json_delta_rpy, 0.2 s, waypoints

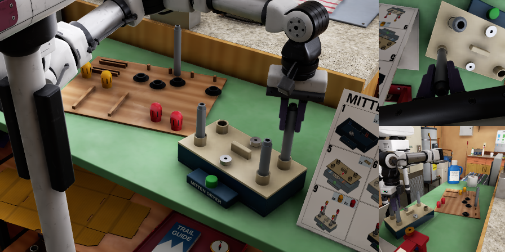R 536 -424 169, 0 0 -100, -24 97 0, 20. Base. Camera -363 -627 768, 75 36 -56, 45 -90 2

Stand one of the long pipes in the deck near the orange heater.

{"arm": {"position": {"x": 1.0, "y": -0.4, "z": -2.0}, "rotation": {"roll": 0.0, "pitch": 0.3, "yaw": 0.0}, "grip": 0.00}, "base": {"forward": -0.1, "left": 0.0, "turn_left": 0.0}}
